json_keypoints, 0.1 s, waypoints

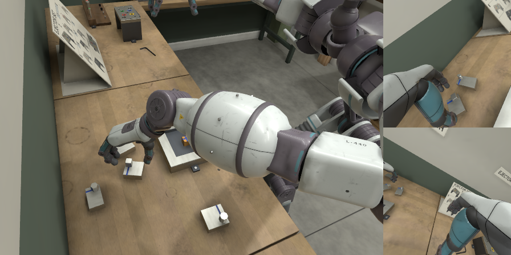R 625 -244 1198, 0 0 -100, 100 0 0, 119, tips 21 -14 152, 30 130 154, 6 130 155. L 811 194 957, -1 0 -100, -97 23 1, 71, tips 22 -13 153, 34 -104 154, 9 -104 155. Base. Camera 767 656 1559, -18 -67 -72, -98 19 7
{"right": {"points": [624.8, -243.6, 1317.6, 555.4, -243.5, 1197.5, 694.4, -243.6, 1197.7], "thumb": [21.3, -13.6, 151.9], "index": [30.0, 129.6, 153.6], "middle": [5.7, 130.3, 154.5]}, "left": {"points": [811.9, 193.6, 1077.0, 767.1, 204.4, 957.3, 855.3, 183.9, 956.8], "thumb": [21.6, -12.7, 153.0], "index": [33.5, -103.7, 154.4], "middle": [8.9, -103.7, 154.6]}, "base": [0.0, 0.0, 0.000]}

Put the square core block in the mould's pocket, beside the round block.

{"right": {"points": [625.0, -243.5, 1317.5, 555.6, -243.5, 1197.4, 694.6, -243.5, 1197.5], "thumb": [21.2, -13.5, 151.9]}, "left": {"points": [808.6, 192.2, 1049.5, 763.6, 202.2, 929.8, 851.9, 183.4, 929.1], "thumb": [21.7, -12.5, 153.0], "index": [33.5, -103.3, 154.4], "middle": [9.0, -103.0, 154.1]}, "base": [-0.6, 0.2, 0.000]}
